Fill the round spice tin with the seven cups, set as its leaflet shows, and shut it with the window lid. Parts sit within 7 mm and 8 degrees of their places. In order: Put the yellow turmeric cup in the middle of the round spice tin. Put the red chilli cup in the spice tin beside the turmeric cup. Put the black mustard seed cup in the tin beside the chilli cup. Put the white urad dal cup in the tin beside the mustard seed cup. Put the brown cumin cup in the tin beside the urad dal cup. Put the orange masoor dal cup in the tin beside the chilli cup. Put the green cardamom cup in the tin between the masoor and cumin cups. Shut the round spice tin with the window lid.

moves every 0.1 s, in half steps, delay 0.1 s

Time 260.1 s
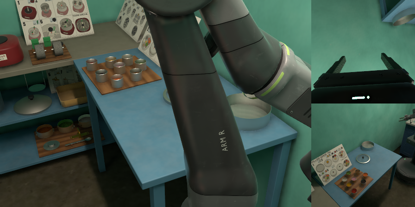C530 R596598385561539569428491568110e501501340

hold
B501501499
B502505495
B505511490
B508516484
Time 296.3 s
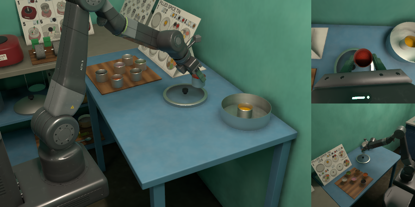C530 R542649560551581529549500413056e446548507

R594498435499524498500
R592500436499524498500
R592500436502524499500
R592500436500524500500
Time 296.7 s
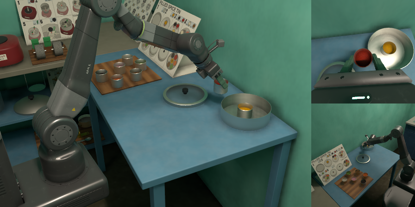C530 R562650546555581520533500406056e457553507

R592500436499524498500
R590500437499524498500
R588498437499524498500
R584498442500522500500
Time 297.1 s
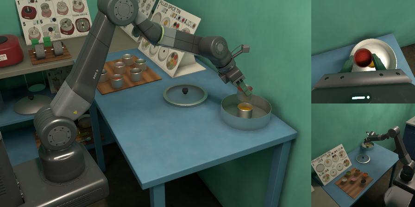C530 R583650532558581509515500401056e470560506

R563498455500518500500
R539498470499512498500
R518496486
hold
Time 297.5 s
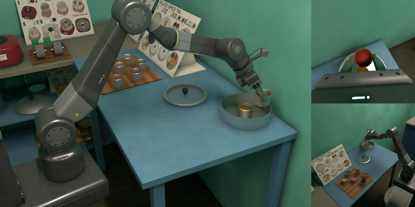C530 R593650525559581503506500400056e477565505

hold
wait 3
R495498502
hold
hold
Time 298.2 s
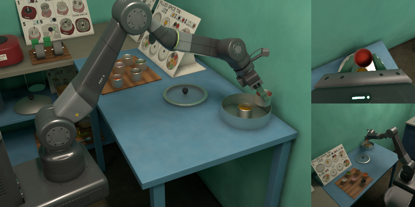C530 R593650525559581503506500400056e476565505

R498498501
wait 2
R498506501
R498514501
R498524501
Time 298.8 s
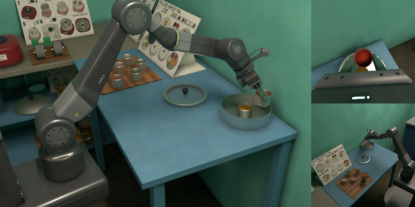C530 R593652525559581503506500400056e477565505

R498532501
R497542499
R497544499
R497538499502500499500
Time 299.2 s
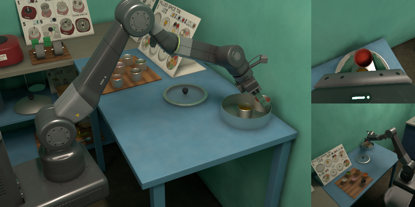C530 R593658526559581503506499400056e479567506

R497528499
R499518498
R500510500
hold
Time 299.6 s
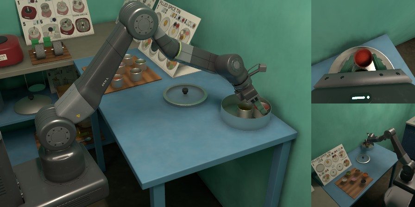C530 R593666525559581504506500400056e482570507

hold
R498500501500500500510
R497500499500500500505
hold
hold
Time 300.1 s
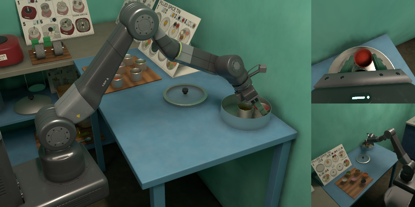C530 R593666525559581504506500400066e482570507

R498496501
R498482501
R496462502
R484438507499498503500
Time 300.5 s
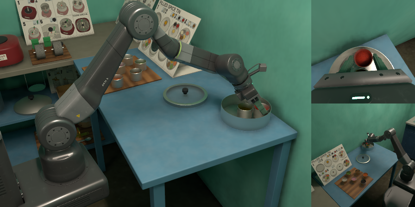C530 R593662526559581504506500400061e480568507

R466426517500492504500
R436446534501486506500
R410478548498480510503
R399496555498478510500
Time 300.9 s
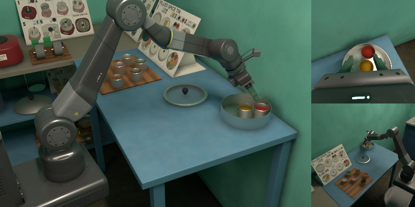C530 R580652532554584509516500401061e469560506

R399500555498478510500
R399500555497476512500
R399500555497476512500
R399500553496478511500
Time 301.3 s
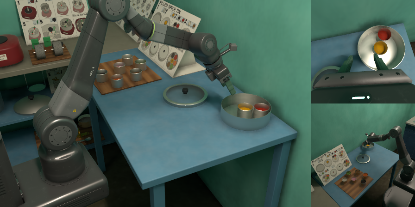C530 R558652545545588516533500406064e458553507

R399500553496478511500
R399500553497476512500
R399500553496476511503
R399500553496478511500
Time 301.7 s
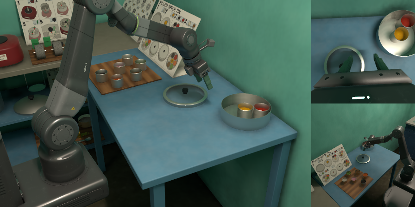C530 R537652556536591519549499413064e447549508

R398500551496478511500
R400500550493476509500
R400500550493476509500
R400500550493478509500
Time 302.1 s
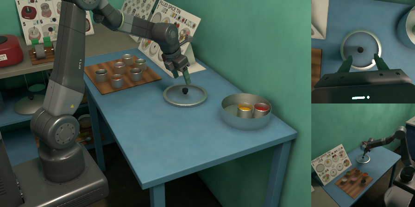C530 R515653568526594520563499422067e438546509

R401498552493478509500
R400498550493476509500
R400500550493476509503
R402500549492478508500
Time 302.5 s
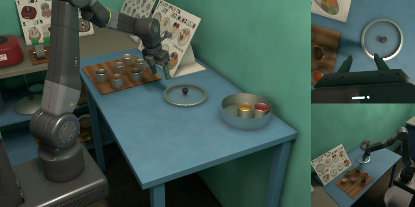C530 R493653579516597519576500435067e431545511

R402500549492478508500
R401500548492476508500
R401500548492476506500
R402498549492478506500
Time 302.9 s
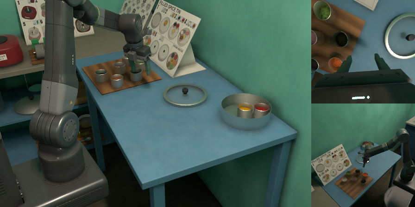C530 R474653589510598515585500447070e426545514

R402498549490478507500
R402500549490476507500
R403500547492476506503
R403498547492478506500
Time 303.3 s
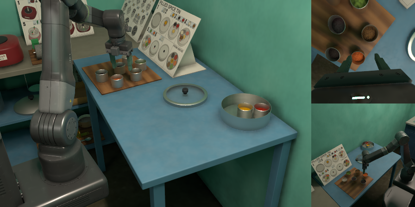C530 R450653601503600508593500464070e418548522

R404502546491478504500
R412514543491478504500
R425526537493482503500
R453534523496490502500
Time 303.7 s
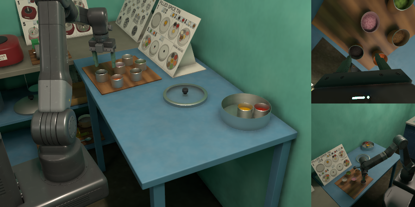C530 R430656611500600501598500479073e412552531

R482534508498496501500
R497520499
hold
hold
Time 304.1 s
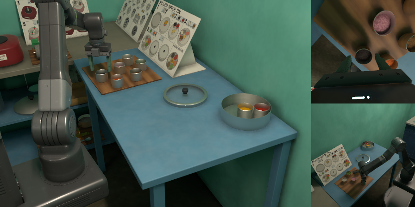C530 R428661612500600500598500481073e411554534

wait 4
R503500497
hold
R501498497
hold
hold
R499506498
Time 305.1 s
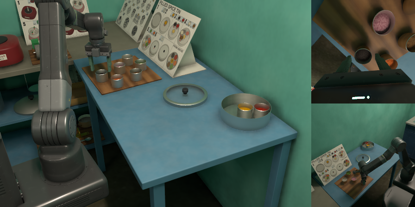C530 R428661612500600500598500481073e411554534

R501514497
R500518496
R500518496
R499510498
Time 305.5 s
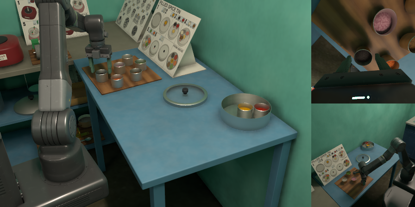C530 R428664611500600500598500481073e411555536

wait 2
R501498497500500500460
R501498497500500500460
R499498498500500500460
hold
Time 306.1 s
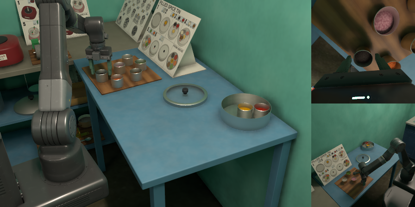C530 R428665611500600500598500481073e411555536

R499498498500500500460
R501498497500500500490
R501498497500500500490
R501498497500500500490
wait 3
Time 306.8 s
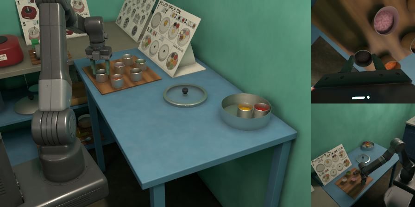C530 R428665611500600499598500481056e411555536

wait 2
R499482498
R499460498
R507432495
R518416490
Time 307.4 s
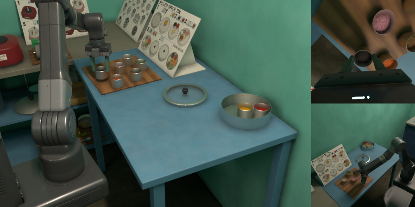C530 R429657611500600499598500481056e411553532

R549430477
R579462461500502500500
R597488453500504500500
R602498453500504500500
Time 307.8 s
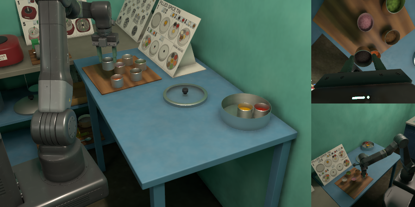C530 R444647604500600500598500480056e417549525

R601502452500504500500
R599500452500504500500
R599500452499504498500
R601500452499504498500
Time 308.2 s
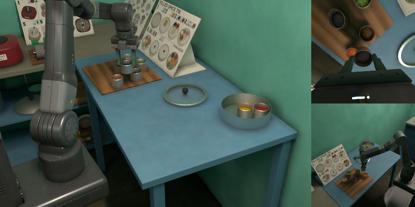C530 R466648594499600500597501477056e425548522

R601502452
R599500452502504499500
R599500452
R598500451499504498500
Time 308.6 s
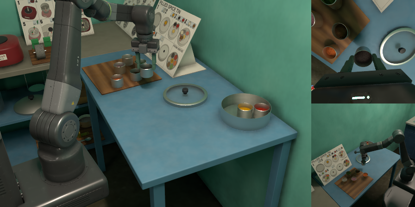C530 R488648584499600501597501474056e434549520

R599502452499504498500
R599500452499504498500
R599500452500504500500
R599500452500504500500
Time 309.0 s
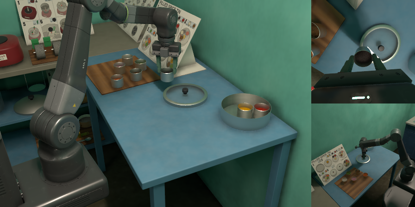C530 R510649574499600500596501471056e445553520

R599500452
R599500452499504498500
R599502452
R599502452501504497500
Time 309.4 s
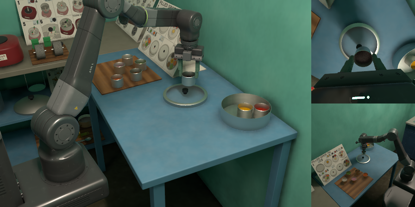C530 R532650564499600500595500469056e458558519

R597500453
R597500453500504500500
R599500452500504500500
R599502452500504500500
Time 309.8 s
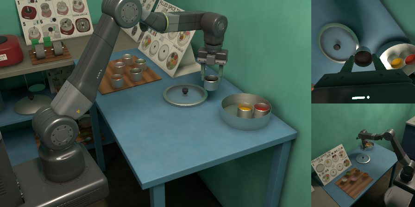C530 R554650554499600500594501466056e472567518

R597500453499504498500
R597500453
R596500454499504498500
R591502458
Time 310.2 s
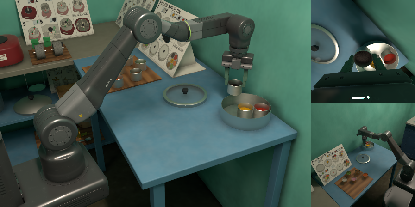C530 R576650544500600500593500464056e488581517

R567502469500502500500
R543500479
R519496489
hold
